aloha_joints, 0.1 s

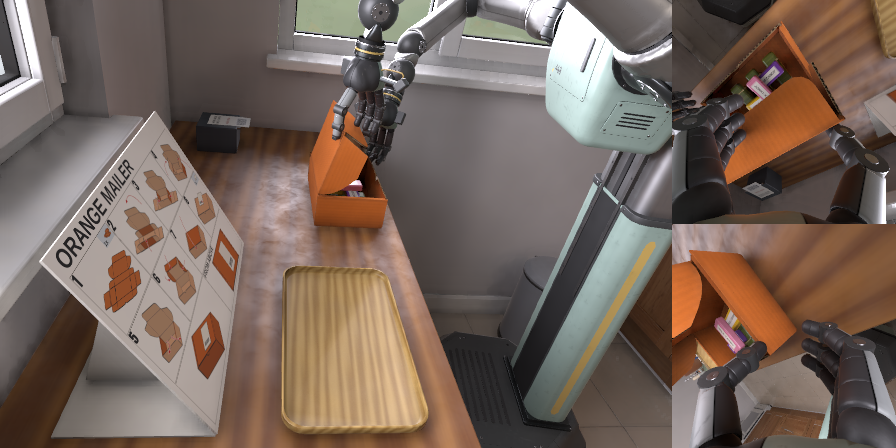R joints 96 62 -122 118 -32 -1 -101, 496 -177 872, 24 50 -83, -41 -73 -55, 40, tips 0 -30 145, 23 28 147, 0 28 147, -23 28 146. L joints 119 10 -119 94 -64 23 51, 548 30 1011, 7 0 -100, 53 85 4, 93, tips 0 57 145, 23 -53 147, 0 -54 147, -23 -54 146. Torso joints 733. Base. Camera 549 971 1336, 1 -85 -52, -99 -8 12
[2.082, 0.170, -2.074, 1.634, -1.123, 0.409, 0.891, 0.74, 0.000, 0.057, 0.145, 0.023, -0.053, 0.147, 0.000, -0.054, 0.147, -0.023, -0.054, 0.146, 1.683, 1.075, -2.124, 2.052, -0.567, -0.022, -1.764, 0.32, 0.000, -0.030, 0.145, 0.023, 0.028, 0.147, 0.000, 0.028, 0.147, -0.023, 0.028, 0.146, 0.733, 0.000, 0.000, 0.000]

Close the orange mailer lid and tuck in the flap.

[2.080, 0.172, -2.069, 1.672, -1.120, 0.365, 0.928, 0.72, 0.000, 0.056, 0.144, 0.023, -0.053, 0.147, 0.000, -0.054, 0.147, -0.023, -0.052, 0.147, 1.679, 1.056, -2.128, 2.040, -0.581, -0.025, -1.752, 0.20, 0.000, -0.022, 0.144, 0.023, 0.028, 0.147, 0.000, 0.028, 0.147, -0.023, 0.028, 0.146, 0.733, 0.000, 0.000, 0.000]
